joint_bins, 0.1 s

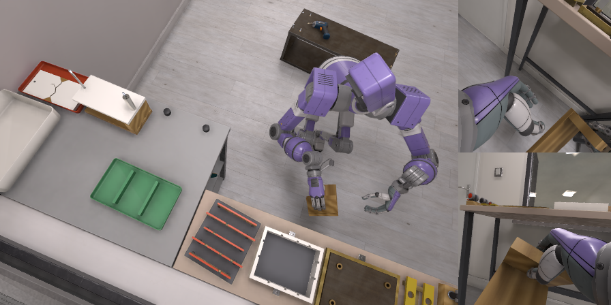R joints 57 20 -21 133 2 -57 51, 621 -68 595, 57 47 -67, 81 -19 55, 18, tips 14 30 124, 21 62 125, 4 63 125, -13 63 122. L joints 81 47 -22 129 58 -84 109, 584 119 624, 13 -81 -57, -77 -45 46, 40, tips 15 -19 124, 21 -74 125, 4 -74 125, -12 -75 122. Torso joints 20. Base. Camera 875 -496 1721, -35 -4 -94, -19 98 3

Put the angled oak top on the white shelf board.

133 123 126 128 126 128 127 8 128 128 128 128 128 128 128 128 128 128 128 128 130 127 128 128 128 127 130 107 128 128 128 128 128 128 128 128 128 128 128 128 128 128 128 128
